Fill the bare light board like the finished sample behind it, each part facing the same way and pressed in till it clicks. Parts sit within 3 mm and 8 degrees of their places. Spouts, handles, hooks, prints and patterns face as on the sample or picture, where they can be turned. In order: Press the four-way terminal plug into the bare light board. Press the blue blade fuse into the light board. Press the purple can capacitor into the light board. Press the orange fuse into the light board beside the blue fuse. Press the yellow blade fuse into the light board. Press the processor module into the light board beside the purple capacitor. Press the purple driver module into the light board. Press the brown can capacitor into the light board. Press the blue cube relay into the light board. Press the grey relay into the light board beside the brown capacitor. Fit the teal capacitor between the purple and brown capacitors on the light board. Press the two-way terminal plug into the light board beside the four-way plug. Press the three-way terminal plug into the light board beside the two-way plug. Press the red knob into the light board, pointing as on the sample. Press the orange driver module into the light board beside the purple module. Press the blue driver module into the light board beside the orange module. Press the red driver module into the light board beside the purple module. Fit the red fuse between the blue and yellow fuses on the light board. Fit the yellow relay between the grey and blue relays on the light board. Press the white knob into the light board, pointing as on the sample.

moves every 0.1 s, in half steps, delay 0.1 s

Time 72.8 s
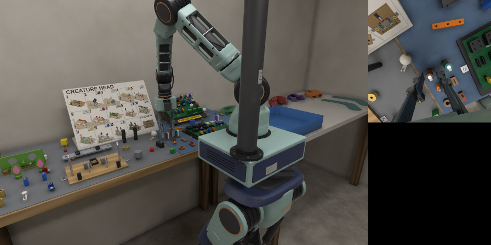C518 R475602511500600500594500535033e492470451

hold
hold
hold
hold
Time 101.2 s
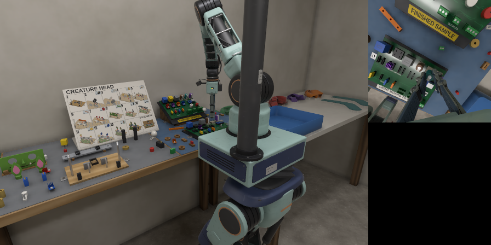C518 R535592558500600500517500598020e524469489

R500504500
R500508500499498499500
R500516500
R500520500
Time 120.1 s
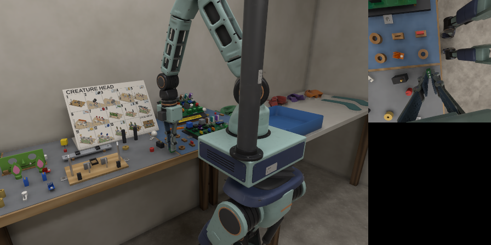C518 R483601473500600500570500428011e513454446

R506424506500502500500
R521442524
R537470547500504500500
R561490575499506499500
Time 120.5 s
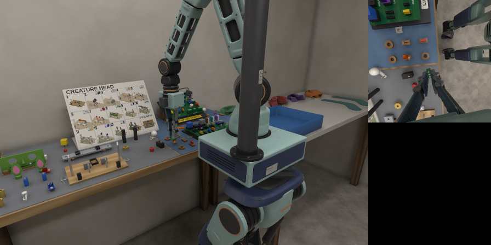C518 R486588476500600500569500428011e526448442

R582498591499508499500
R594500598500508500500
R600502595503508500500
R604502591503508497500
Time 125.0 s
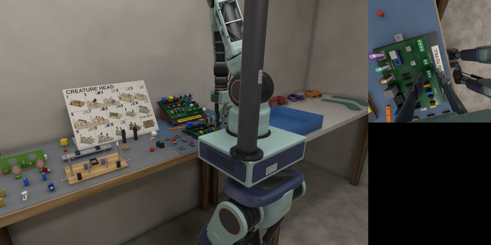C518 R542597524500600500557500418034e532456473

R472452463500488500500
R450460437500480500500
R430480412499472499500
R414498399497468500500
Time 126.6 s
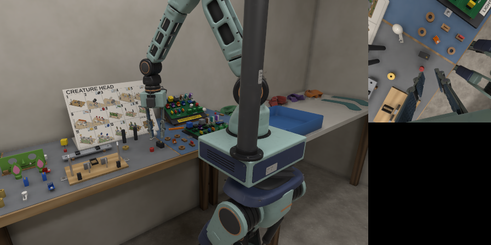C518 R465589478502600500599498487034e514454446

R484542512500496503500
R496524504
R500510500
hold
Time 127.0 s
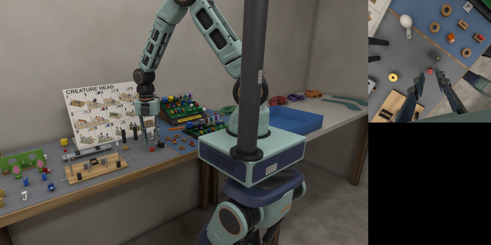C518 R459598480501600500600499493034e505460450

R501500501
hold
hold
R500506500500502500500
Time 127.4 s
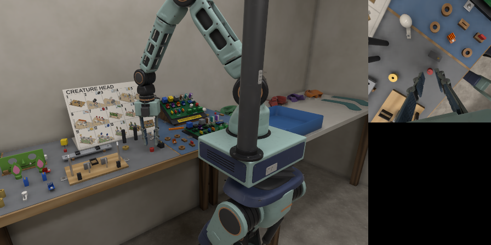C518 R459598480501600500600499492034e505459450

R503514500
R503526500500502500500
R500534500
R500530500
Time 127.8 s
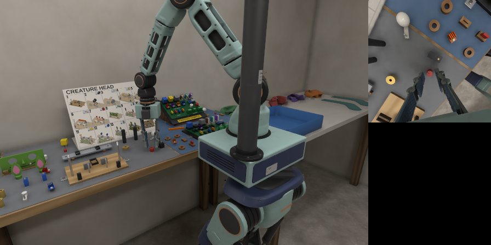C518 R460602480501600500600499491034e504461451

R499518501
hold
hold
hold
R500500500500500500466
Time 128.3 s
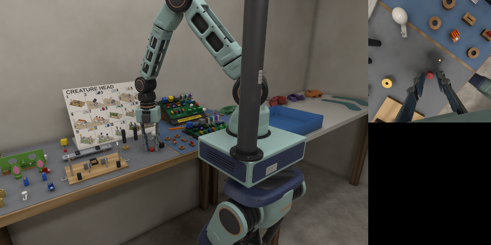C518 R460606480501600500600499491034e501463452

hold
hold
hold
hold
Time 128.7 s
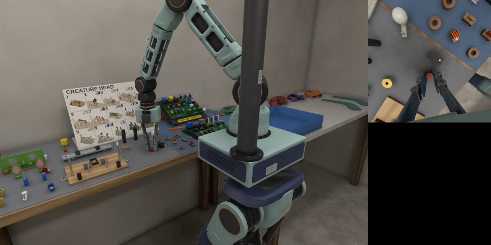C518 R460606480501600500600499491020e501463452

hold
hold
hold
R500492500
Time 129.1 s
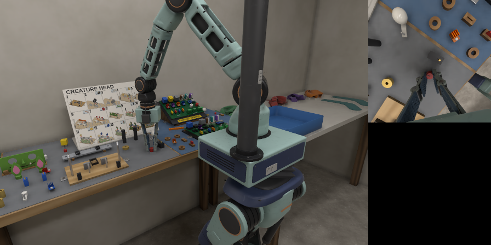C518 R460606480501600500600499491019e501463452

R500478500
R501454499
R503426500
R510410510
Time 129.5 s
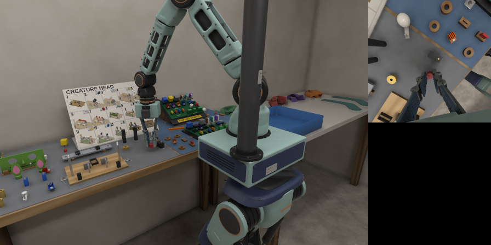C518 R460598480500600500600500491019e504460450

R525402526
R547410549500502500500
R572420572
R590440585499504499500
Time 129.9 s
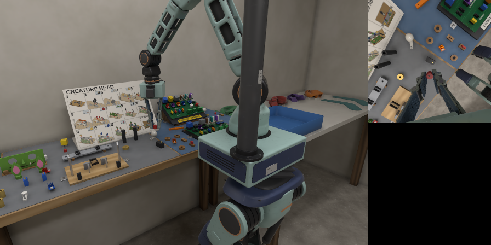C518 R467578487499600500600501490019e519452447

R597470590
R599494588500502497500
R600500584501502499500
R603500578501504499500
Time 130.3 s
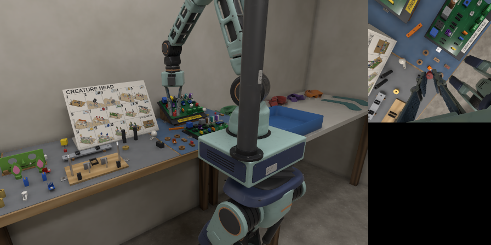C518 R485572504500600499599500489019e529449450

R609500578
R608502574501502499500
R610502571501504499500
R615500567
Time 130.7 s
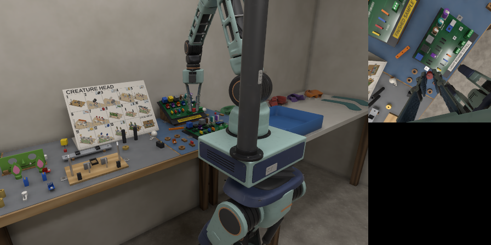C518 R511572523500600499599500486019e534449456

R613500563501502499500
R616500560501502499500
R619500557501504499500
R609500550
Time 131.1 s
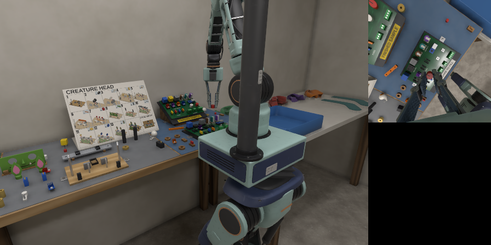C518 R537572537500600500599500484019e537451464

R588500540
R560504525
R531510512500502497500
R510514504
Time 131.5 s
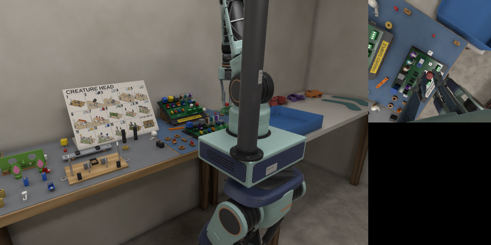C518 R554573545500600500599500483019e541454473

R501518501
R499514499
R499506499
hold
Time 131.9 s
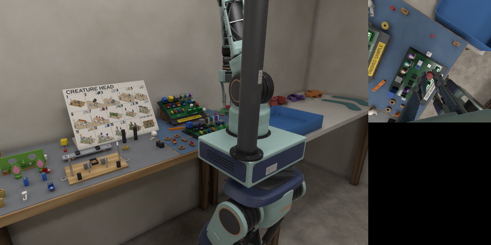C518 R554576545501600500598499482019e540455475

hold
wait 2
R500504503
R499518504500500503500
R499578504e486528546
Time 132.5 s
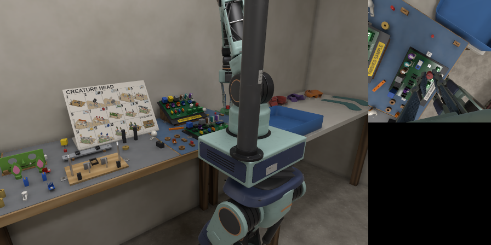C518 R554577545500600500598500482019e540455475

R499628501
R500602500
R501544499
R500514497
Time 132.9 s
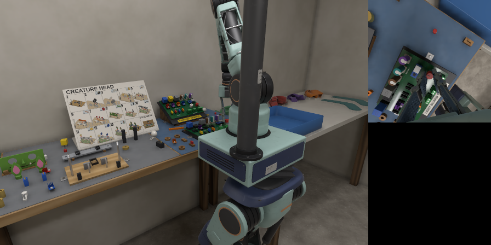C518 R554596546500600499598500482019e538463487

R500520497
R500528497
R499536499
R501542499
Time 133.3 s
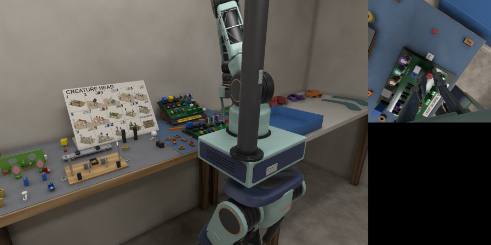C518 R554597546499600501598501482019e538463487

R500542497
R500536497
hold
hold
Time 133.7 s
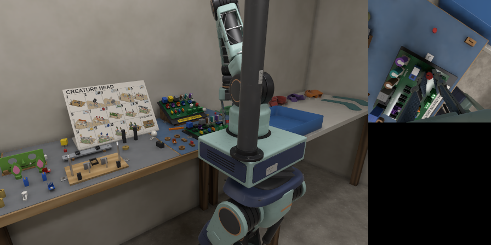C518 R554600546500600500598500482018e538465489

R497510497
R497500497
R497498497
hold
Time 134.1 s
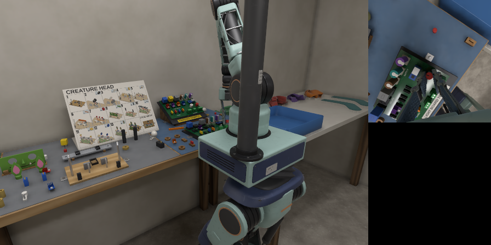C518 R554599546500600500598500482018e538464489

hold
R499496499503496500500
R497494497507490502500
R497494497514480503500
R499494496523470506500
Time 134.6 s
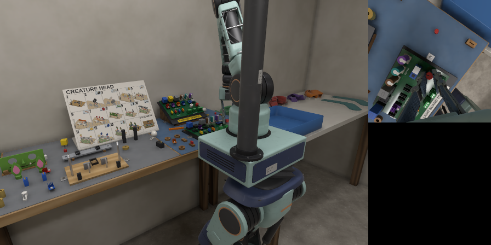C518 R554599545499600504599502488018e539463487

R500496497531464506500
R500498497535460505500
R501500496531466501500
R503500497524474499500
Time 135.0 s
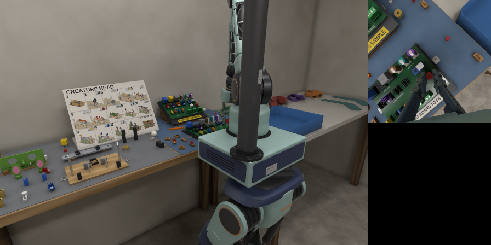C518 R554598545492596526599504515018e552457480

R501500499518478499500
R501500499516482499500
R499500499511486500500
R499500499508490500500
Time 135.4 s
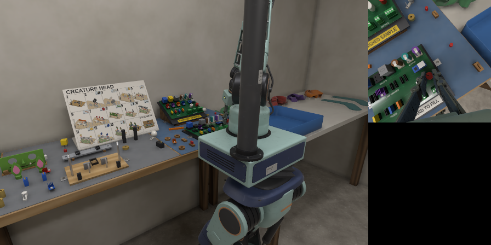C518 R554598544488592537595500530018e568456476

hold
R500500500
hold
hold
hold
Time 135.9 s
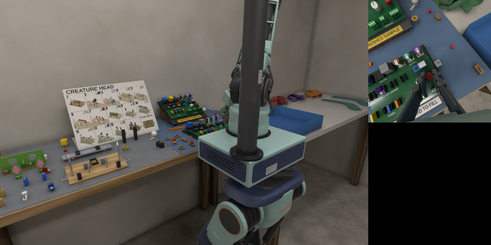C518 R554598544487591539594499533018e574457475

R500500503
R500502503
R501504501
R501504501
R500506500
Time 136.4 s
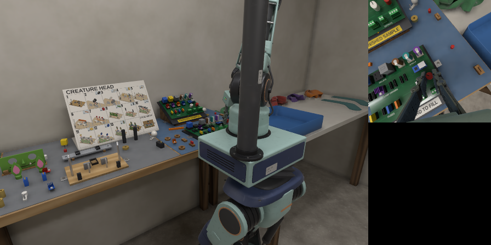C518 R554598544487591539594499533018e574457476

R500508500
R500508500
R500508500
hold
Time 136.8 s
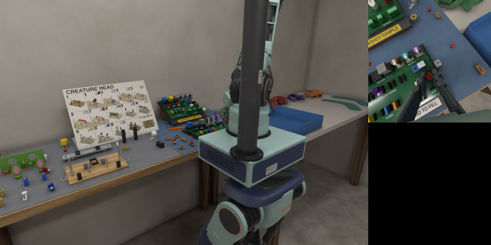C518 R554600544487591539594499533018e576458477

hold
hold
R500500500500500500511
hold
hold
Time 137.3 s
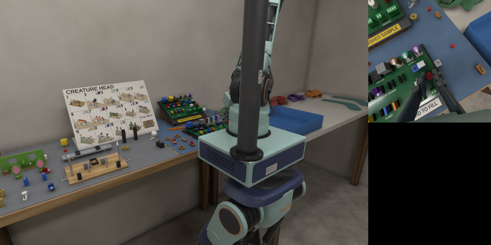C518 R554600544487591539594499533020e576459477

hold
R500502500497500500500
R500500500493500498500
R500500500490500496500
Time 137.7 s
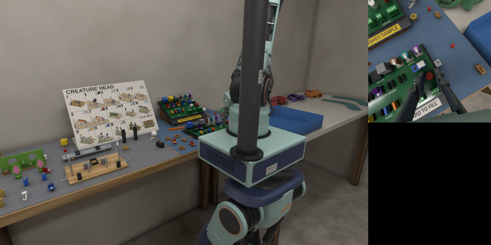C518 R554600544487591538594499533029e575458478

R499498501487500496500
R497496503485500495500
R497496503480500494500
R497496503472500491500
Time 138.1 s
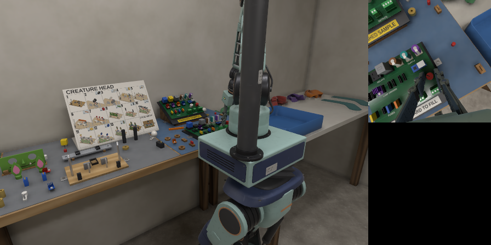C518 R554600545489595529594500534029e561457480

R500496503466500488500
R501496501468500487500
R503496500475500488500
R501498499485500493500
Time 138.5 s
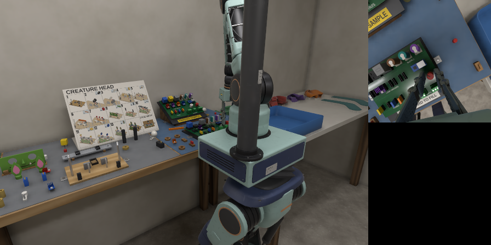C518 R554599545496600507594501534029e544461486

R500498500492500497500
hold
hold
hold
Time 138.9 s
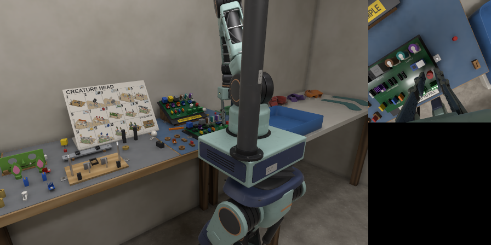C518 R554598545500600499594500534029e541463488

hold
hold
R500500500500500500471
hold
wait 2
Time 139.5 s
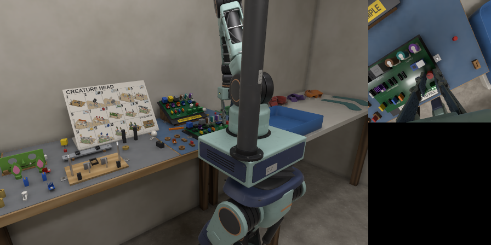C518 R554598545500600499594500534020e541463488

hold
hold
R500500500500502500500
R500500500500506500500
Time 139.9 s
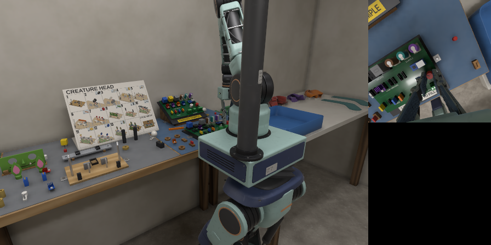C518 R554598545500600499594500534019e541463488

R500500500500514500500
R500500500500524500500
R500500500500534500500
R500500500500544500500
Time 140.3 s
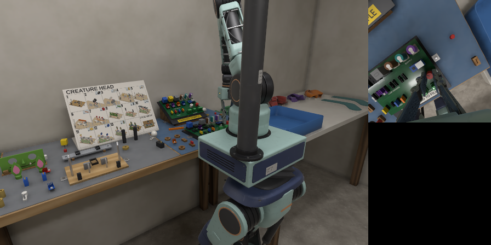C518 R554598545500600499597500524019e540463488

R500500500500548500500
R499498499500548500500
R499498499500546500500
R500498500500542500500
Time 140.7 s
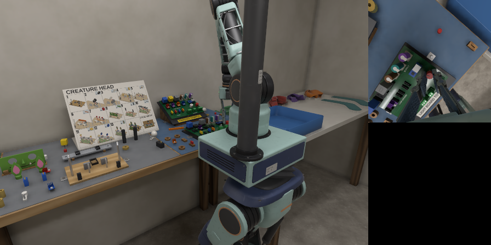C518 R554598545500600499599500489019e537464488

R500500500500532500500
R500500500500520500500
R499500499500510500500
hold
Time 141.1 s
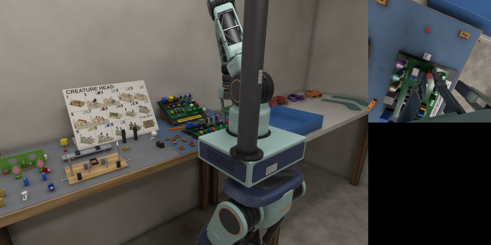C518 R554598545500600500594500465019e534464488

hold
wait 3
R500510500499504501500
R500518500499506504500
R500522500
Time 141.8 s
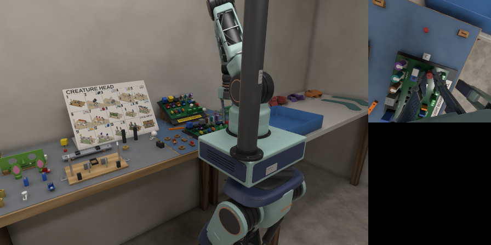C518 R554598545499600500593500463019e534465488

R497526500
R497528500
hold
hold
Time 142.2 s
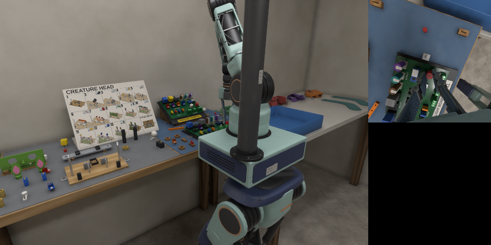C518 R554599545498600500592502461018e535465489

R499512499
R499500499
R499498499
R500498500500500500500
hold
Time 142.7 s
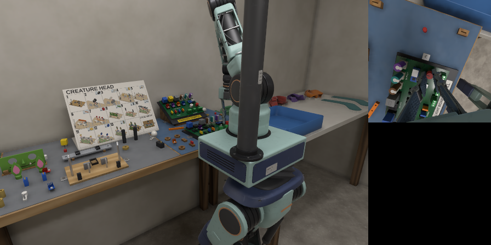C518 R554599545498600500592501461018e535465488

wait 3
R499496499
hold
hold
R500496500500500500511
hold
hold
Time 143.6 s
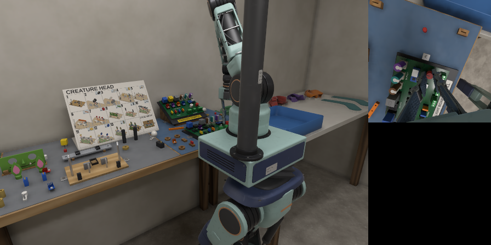C518 R554599545498600500592501461019e535465488

R500500500
R500492500
R500476500
R499466499
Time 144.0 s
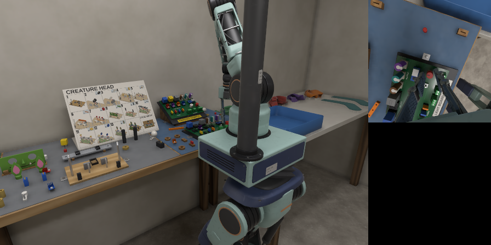C518 R554598545498600500592501461030e535464488

R494470497500498500500
R475482488500494500500
R445494475500486500500
R416500459499480499500
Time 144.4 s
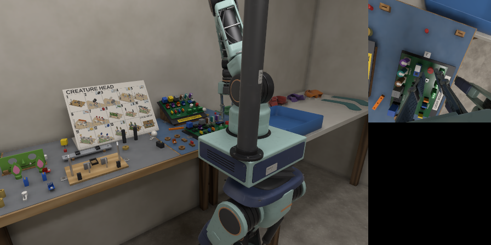C518 R553592545498600500593502462030e535461483

R396500447499474499500
R382500438500470500500
R380500433500470500500
R383500430500470500500
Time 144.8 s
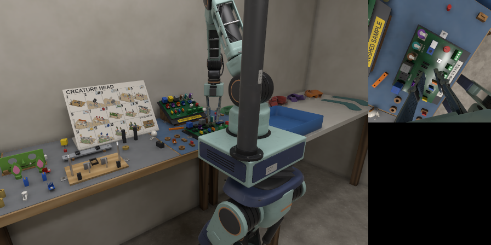C518 R534591535499600499598501478030e529457473

R385500430500470500500
R385500424500470500500
R390500423500470500500
R397500425500472500500
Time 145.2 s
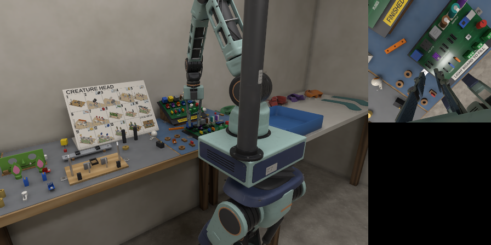C518 R505591517500600500600500504030e523454463

R404500429499474501500
R427504445499480501500
R457514467499486501500
R480522485
